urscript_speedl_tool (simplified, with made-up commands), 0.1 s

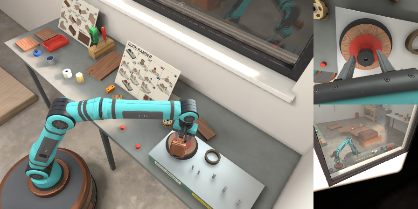R 153 1044 641, 0 100 0, 94 0 -33, 53. Base. Camera 1175, 1 77 63, 100 -2 0

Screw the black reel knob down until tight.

speedl(in_tool([0.000, 0.003, 0.004, -0.01, 0.01, -2.01]), a=5)
rq_move(132)
set_base([0.000, 0.000, 0.00])
